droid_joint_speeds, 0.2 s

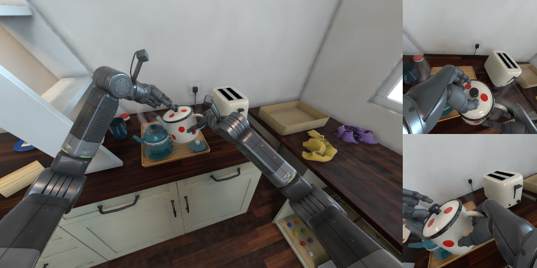R joints 53 16 -45 97 23 -63 92, 599 30 208, 30 75 -59, 94 -33 6, 21, tips 16 2 126, 21 42 62, 6 33 89, -11 65 121, -34 78 112. L joints 63 25 -29 91 48 -82 74, 617 120 289, 19 -71 -68, -93 -35 10, 29, tips 15 -16 124, 15 -77 126, 6 -44 74, -10 -40 66, -22 -39 59. Torso joints 372. Base. Head 0 38. Camera 83 1 562, 78 0 -62, 0 -100 0

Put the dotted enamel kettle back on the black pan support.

[0.00, 0.00, 0.00, 0.00, 0.00, 0.00, 0.00, 0.94, 0.000, 0.000, 0.000, 0.000, 0.000, 0.000, 0.000, 0.000, 0.000, 0.000, 0.000, 0.000, 0.000, 0.000, 0.000, 0.12, -0.01, -0.04, 0.12, -0.27, -0.23, 0.37, 0.69, 0.000, 0.000, 0.000, 0.000, 0.000, 0.000, 0.000, 0.000, 0.000, 0.000, 0.000, 0.000, 0.000, 0.000, 0.000, 0.000, 0.000, 0.000, 0.00, 0.00, 0.00]
